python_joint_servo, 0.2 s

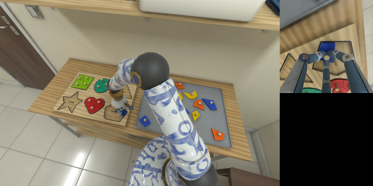R joints -45 43 7 103 -8 35 -70, 358 357 795, 0 -1 -100, -59 81 0, 8, tips 0 -11 146, 11 6 146, -10 6 146. Torso joints 512. Base. Camera 11 165 1526, 56 11 -82, 20 -98 0
arm.servo_j([-0.785, 0.750, 0.117, 1.803, -0.141, 0.604, -1.214])
arm.gripper.move(0.008)
arm.move_thumb(0.000, -0.011, 0.146)
arm.move_index(0.011, 0.006, 0.146)
arm.move_middle(-0.010, 0.006, 0.146)
torso.move(0.512)
base.move(0.000, 0.000, 0.000)

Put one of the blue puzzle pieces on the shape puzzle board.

arm.gripper.move(0.000)
arm.move_thumb(0.000, -0.008, 0.144)
arm.move_index(0.007, 0.004, 0.144)
arm.move_middle(-0.004, 0.002, 0.144)
